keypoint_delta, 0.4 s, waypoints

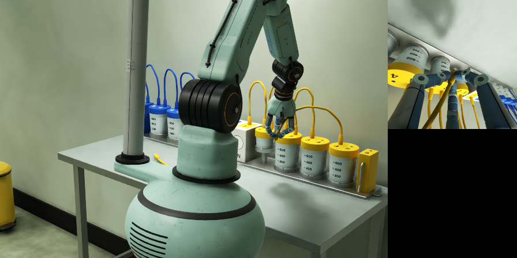R 282 502 1746, -3 93 36, -80 -24 55, 8, tips 0 -12 144, 10 6 145, -11 7 145. Base. Camera 676, 0 27 96, 100 0 0

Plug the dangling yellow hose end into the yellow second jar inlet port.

R545465505558507434512511492t500533474i461478457m540476457 B500500500
